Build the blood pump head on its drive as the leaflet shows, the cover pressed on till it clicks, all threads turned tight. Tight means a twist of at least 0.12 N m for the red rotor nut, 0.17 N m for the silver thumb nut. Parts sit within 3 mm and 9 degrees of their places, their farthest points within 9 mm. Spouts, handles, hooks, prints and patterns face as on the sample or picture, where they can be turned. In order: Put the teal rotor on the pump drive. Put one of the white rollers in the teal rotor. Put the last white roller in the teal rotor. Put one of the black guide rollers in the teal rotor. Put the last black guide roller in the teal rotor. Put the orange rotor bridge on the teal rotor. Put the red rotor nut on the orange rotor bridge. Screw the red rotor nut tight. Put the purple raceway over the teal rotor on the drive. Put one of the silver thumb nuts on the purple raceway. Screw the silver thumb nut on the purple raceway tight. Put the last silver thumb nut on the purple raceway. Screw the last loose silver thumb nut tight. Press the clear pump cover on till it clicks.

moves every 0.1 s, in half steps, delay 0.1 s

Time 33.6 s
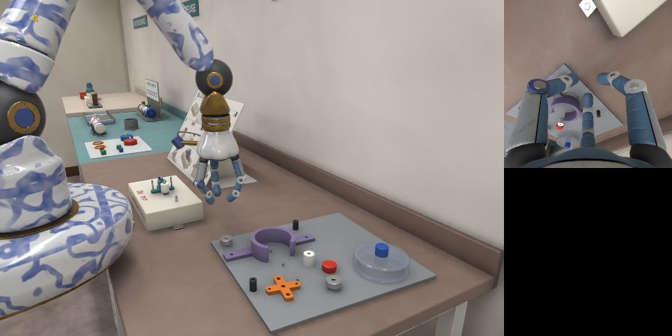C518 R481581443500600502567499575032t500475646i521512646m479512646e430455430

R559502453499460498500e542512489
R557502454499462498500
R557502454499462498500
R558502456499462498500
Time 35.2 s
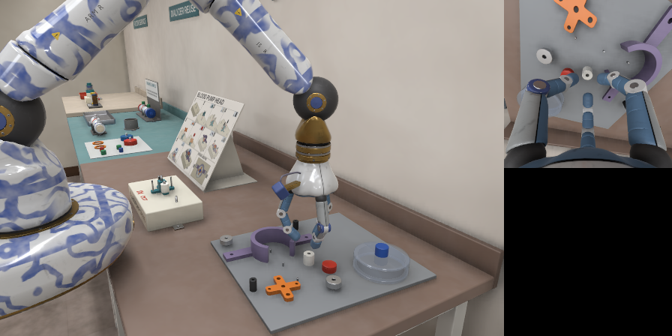C518 R524588408499600500469500595032t500475646i521512646m479512646e465470411

hold
hold
R499522503
R499542503
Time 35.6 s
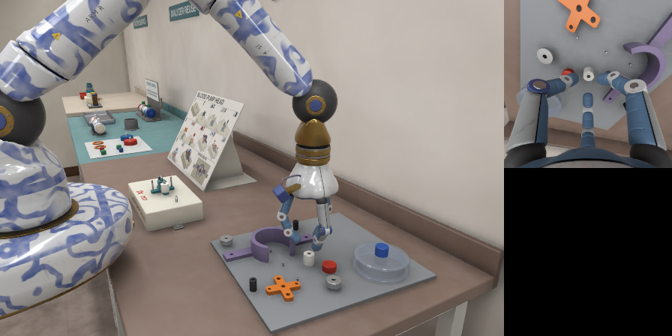C518 R525589408500600500469500595032t500475646i521512646m479512646e465470411

R501544502
R500530500
R497516499
hold
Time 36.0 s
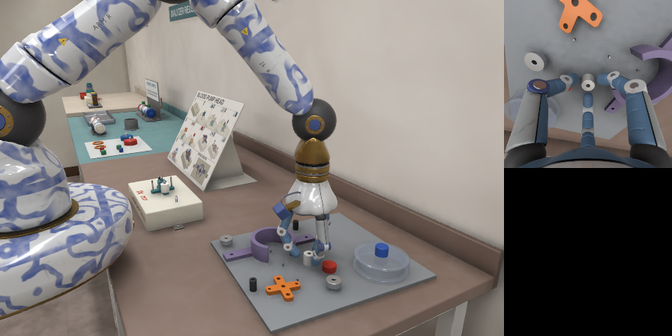C518 R524597409500600500469500595032t500475646i521512646m479512646e469474412

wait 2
Rt500505500i496498500m504498500
hold
Rt500505500m504498500
Rt500505500i496498500m504498500
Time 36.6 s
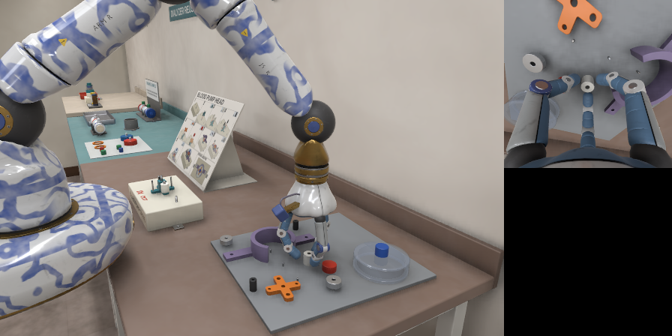C518 R524597409500600500469500595027t500479647i519511646m481511647e469475412

Rt500505500m504498500
Rt500505500i496498500m504498500
Rt500505500i496498500m504497500
Rt500501499i499499499m501499499
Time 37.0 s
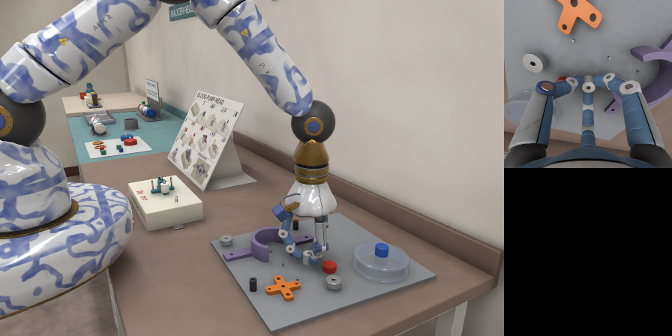C518 R524597409500600500469500595018t500484647i516509646m485509647e469475412

Rt500504498i495497497m505497497
Rt500505497i493496496m507496496
R500492500i494496497
R500478500
